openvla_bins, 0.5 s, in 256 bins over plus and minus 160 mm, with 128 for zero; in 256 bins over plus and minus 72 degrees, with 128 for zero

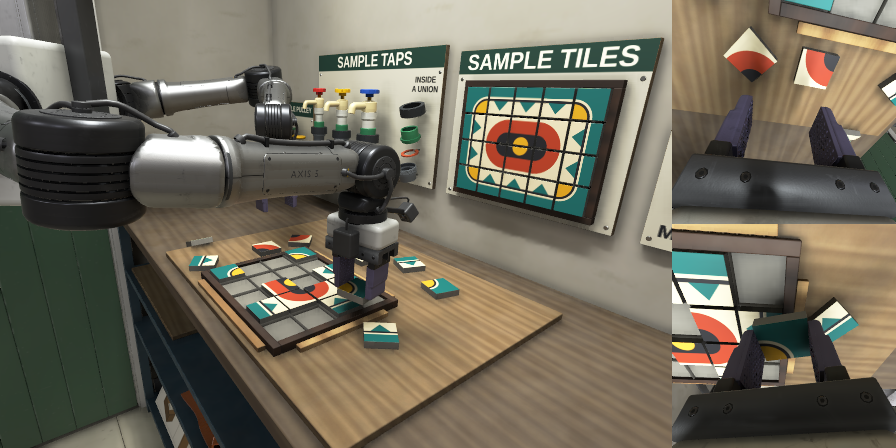R 35 88 607, -3 95 32, 77 22 -60, 47. L -131 -47 883, -2 95 32, -81 18 -56, 60. Base. Camera 352, 2 -95 -32

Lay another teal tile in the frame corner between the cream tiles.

138 129 162 128 148 134 103 138 110 154 128 128 128 163 128 128 128
